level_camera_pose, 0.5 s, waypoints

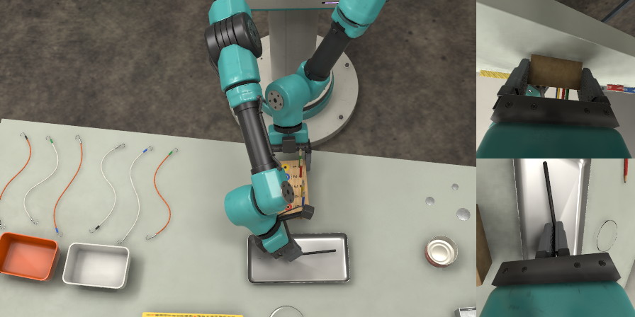R 28 1432 376, 54 75 -38, 17 -54 -83, 5. L 27 1430 601, 2 78 -62, 100 0 3, 80. Camera 2260, -7 92 40, 100 7 0
R507858344554575462517446417005 L507858400502578438600500503080

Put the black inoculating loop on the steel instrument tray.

R507855344554575462517446417020 L507858400502579438600500503070
